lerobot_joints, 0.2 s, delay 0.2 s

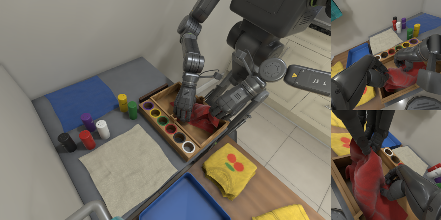R joints 32 5 -60 83 24 -58 26, 408 126 27, -11 14 -98, 79 61 0, 18, tips 15 31 124, 21 64 125, 4 65 125, -13 60 121, -28 62 109. L joints 50 66 -84 132 24 -59 97, 357 193 124, -1 -31 -95, -98 -17 7, 0, tips 15 -47 121, 17 -59 126, 4 -54 124, -12 -51 122, -28 -53 109. Torso joints 397. Base. Camera 755 425 608, -37 -50 -78, -86 50 8
{"right_j1.pos": 31.7, "right_j2.pos": 4.6, "right_j3.pos": -60.5, "right_j4.pos": 83.2, "right_j5.pos": 24.1, "right_j6.pos": -57.8, "right_j7.pos": 25.8, "right_grip.pos": 19, "right_thumb_x.pos": 15.4, "right_thumb_y.pos": 31.5, "right_thumb_z.pos": 124.2, "right_index_x.pos": 20.7, "right_index_y.pos": 64.0, "right_index_z.pos": 125.1, "right_middle_x.pos": 4.1, "right_middle_y.pos": 65.3, "right_middle_z.pos": 124.7, "right_ring_x.pos": -12.6, "right_ring_y.pos": 60.0, "right_ring_z.pos": 121.4, "right_little_x.pos": -27.7, "right_little_y.pos": 61.8, "right_little_z.pos": 109.3, "left_j1.pos": 50.1, "left_j2.pos": 66.2, "left_j3.pos": -83.5, "left_j4.pos": 131.7, "left_j5.pos": 23.6, "left_j6.pos": -59.4, "left_j7.pos": 96.9, "left_grip.pos": 0, "left_thumb_x.pos": 14.8, "left_thumb_y.pos": -47.2, "left_thumb_z.pos": 120.7, "left_index_x.pos": 17.0, "left_index_y.pos": -58.8, "left_index_z.pos": 125.7, "left_middle_x.pos": 3.6, "left_middle_y.pos": -53.6, "left_middle_z.pos": 123.7, "left_ring_x.pos": -12.4, "left_ring_y.pos": -51.2, "left_ring_z.pos": 122.1, "left_little_x.pos": -28.1, "left_little_y.pos": -53.0, "left_little_z.pos": 109.4, "t1.pos": 397.1, "forward.pos": 0.0, "left.pos": 0.0, "turn_left.pos": 0.0}

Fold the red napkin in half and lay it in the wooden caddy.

{"right_j1.pos": 31.7, "right_j2.pos": 4.6, "right_j3.pos": -60.5, "right_j4.pos": 83.1, "right_j5.pos": 24.1, "right_j6.pos": -57.8, "right_j7.pos": 25.8, "right_grip.pos": 19, "right_thumb_x.pos": 15.6, "right_thumb_y.pos": 31.5, "right_thumb_z.pos": 124.3, "right_index_x.pos": 20.7, "right_index_y.pos": 63.9, "right_index_z.pos": 125.1, "right_middle_x.pos": 4.1, "right_middle_y.pos": 65.4, "right_middle_z.pos": 125.0, "right_ring_x.pos": -12.6, "right_ring_y.pos": 59.9, "right_ring_z.pos": 121.4, "right_little_x.pos": -27.6, "right_little_y.pos": 61.7, "right_little_z.pos": 109.3, "left_j1.pos": 50.1, "left_j2.pos": 66.2, "left_j3.pos": -83.5, "left_j4.pos": 131.7, "left_j5.pos": 23.6, "left_j6.pos": -59.4, "left_j7.pos": 96.9, "left_grip.pos": 0, "left_thumb_x.pos": 18.7, "left_thumb_y.pos": -68.2, "left_thumb_z.pos": 109.4, "left_index_x.pos": 19.6, "left_index_y.pos": -38.8, "left_index_z.pos": 117.5, "left_middle_x.pos": 4.7, "left_middle_y.pos": -48.5, "left_middle_z.pos": 121.5, "left_ring_x.pos": -12.4, "left_ring_y.pos": -51.8, "left_ring_z.pos": 122.1, "left_little_x.pos": -28.0, "left_little_y.pos": -52.9, "left_little_z.pos": 109.4, "t1.pos": 397.0, "forward.pos": 0.0, "left.pos": 0.0, "turn_left.pos": 0.0}
